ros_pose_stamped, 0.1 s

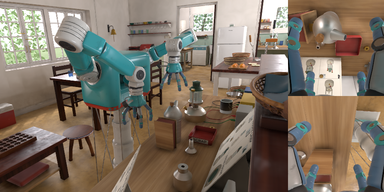R 319 -252 215, 1 0 -100, -75 67 0, 104, tips 0 -59 123, 59 0 123, 0 59 123, -59 0 123. L 364 36 314, 0 0 -100, -74 67 0, 126, tips 0 73 123, 73 0 123, 0 -73 123, -73 0 123. Base. Camera 813 -929 587, -53 79 -29, 84 55 -4
right_pose: {position: {x: 0.3191, y: -0.2522, z: 0.2151}, orientation: {x: -0.409, y: 0.912, z: 0.000, w: 0.003}}
right_gripper: {position: 0.1045}
right_thumb: {thumb_x: 0.0000, thumb_y: -0.0586, thumb_z: 0.1230}
right_index: {index_x: 0.0588, index_y: 0.0000, index_z: 0.1229}
right_middle: {middle_x: 0.0000, middle_y: 0.0593, middle_z: 0.1231}
right_ring: {ring_x: -0.0592, ring_y: 0.0000, ring_z: 0.1231}
left_pose: {position: {x: 0.3635, y: 0.0364, z: 0.3137}, orientation: {x: -0.408, y: 0.913, z: -0.002, w: 0.001}}
left_gripper: {position: 0.1261}
left_thumb: {thumb_x: 0.0000, thumb_y: 0.0731, thumb_z: 0.1230}
left_index: {index_x: 0.0726, index_y: 0.0000, index_z: 0.1231}
left_middle: {middle_x: 0.0000, middle_y: -0.0729, middle_z: 0.1233}
left_ring: {ring_x: -0.0728, ring_y: 0.0000, ring_z: 0.1231}
base: {forward: 0.0000, left: 0.0000, turn_left: 0.000}

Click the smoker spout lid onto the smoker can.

right_pose: {position: {x: 0.3192, y: -0.2520, z: 0.2151}, orientation: {x: -0.409, y: 0.912, z: 0.000, w: 0.003}}
right_thumb: {thumb_x: 0.0000, thumb_y: -0.0585, thumb_z: 0.1230}
right_index: {index_x: 0.0594, index_y: 0.0000, index_z: 0.1230}
right_middle: {middle_x: 0.0000, middle_y: 0.0592, middle_z: 0.1231}
right_ring: {ring_x: -0.0591, ring_y: 0.0000, ring_z: 0.1231}
left_pose: {position: {x: 0.3517, y: 0.0834, z: 0.3226}, orientation: {x: -0.408, y: 0.913, z: 0.000, w: 0.000}}
left_thumb: {thumb_x: 0.0000, thumb_y: 0.0726, thumb_z: 0.1226}
left_index: {index_x: 0.0727, index_y: 0.0000, index_z: 0.1236}
left_middle: {middle_x: 0.0000, middle_y: -0.0728, middle_z: 0.1234}
left_ring: {ring_x: -0.0727, ring_y: 0.0000, ring_z: 0.1232}
